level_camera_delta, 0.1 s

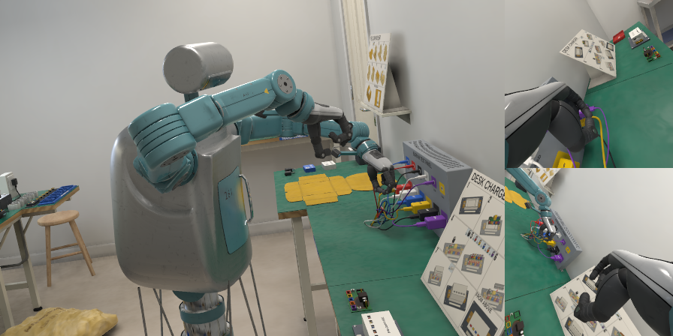R 152 252 1287, 22 97 13, 82 -26 50, 18, tips 17 24 106, 17 70 108, 7 43 74. L 319 475 1674, 4 99 -15, -51 14 85, 0, tips 16 -38 106, 19 -50 108, 6 -45 63. Base. Camera 1424, -3 20 98, 99 15 0

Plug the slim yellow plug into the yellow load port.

R500500500500500500499t500500500i500500500m500500500 L513493461501513499501t502493497i502508495m500501502 B500500500
